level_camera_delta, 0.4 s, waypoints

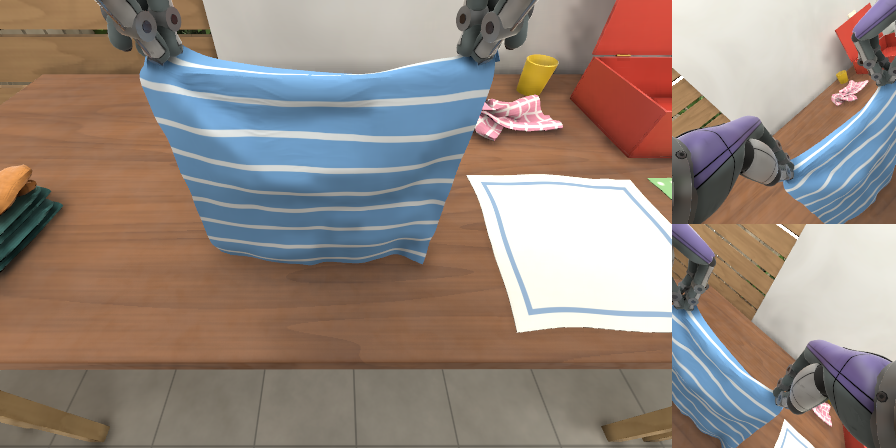R 98 77 236, -3 98 17, -21 -17 96, 0, tips 14 41 124, 22 48 125, 4 49 125, -13 47 122. L -123 78 236, 4 98 17, -21 17 -96, 0, tips 16 -43 125, 21 -52 126, 4 -49 127, -13 -47 122. Base. Head 0 49. Camera 350, 0 75 66, 100 0 0

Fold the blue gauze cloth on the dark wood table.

R500500500500500500501t502514495i499492497m500496498r500501500 Lt501486495i499509497m500506497r500500500 B500500500
